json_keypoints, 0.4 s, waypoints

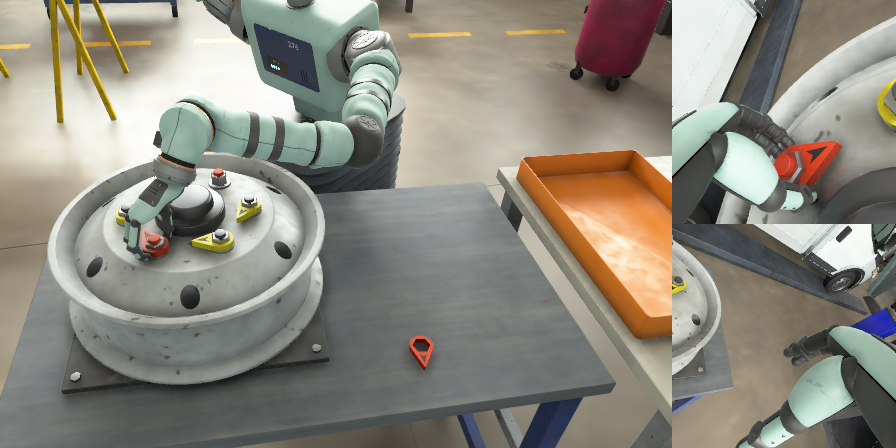R 455 -106 469, 0 0 -100, 100 0 0, 81, tips 13 -10 103, 18 89 104, 3 90 105. L 707 260 190, 0 0 -100, -100 -9 0, 38, tips 14 -12 105, 19 -63 106, 3 -61 106. Base. Camera 1041 890 783, -61 -48 -63, -64 76 4
{"right": {"points": [454.9, -106.0, 589.2, 404.3, -106.1, 469.3, 504.9, -106.0, 469.0], "thumb": [12.6, -10.3, 103.3], "index": [17.8, 89.0, 104.3], "middle": [3.4, 89.6, 105.3]}, "left": {"points": [706.8, 260.9, 310.5, 678.2, 257.9, 190.4, 735.9, 262.9, 190.5], "thumb": [14.1, -11.8, 104.8], "index": [18.6, -63.4, 105.7], "middle": [3.3, -61.3, 105.9]}, "base": [0.0, 0.0, 0.000]}

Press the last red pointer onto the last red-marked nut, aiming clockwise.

{"right": {"points": [456.0, -106.1, 588.0, 405.5, -106.2, 468.1, 506.1, -106.1, 467.9]}, "left": {"points": [705.4, 262.3, 320.5, 668.2, 258.5, 200.4, 743.4, 265.5, 200.6], "thumb": [12.9, -5.2, 104.6], "index": [17.9, -72.9, 105.1], "middle": [3.3, -73.3, 104.9]}, "base": [0.0, 0.0, -0.001]}
